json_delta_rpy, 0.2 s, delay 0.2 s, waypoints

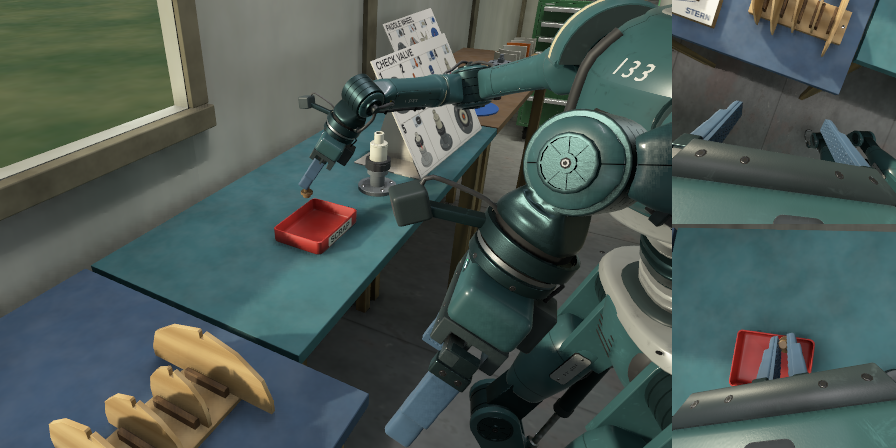R 548 -255 95, 53 -3 -85, -4 -100 0, 10. L 333 353 221, 41 2 -91, -24 -96 -13, 110. Base. Camera 363 655 538, 12 -85 -51, -99 -14 -1

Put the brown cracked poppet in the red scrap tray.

{"right": {"position": {"x": -24.4, "y": 39.5, "z": -6.4}, "rotation": {"roll": 0.1, "pitch": 0.7, "yaw": 3.5}, "grip": 0.00}, "left": {"position": {"x": 0.0, "y": 0.0, "z": -0.1}}, "base": {"forward": 0.1, "left": 0.2, "turn_left": 0.0}}
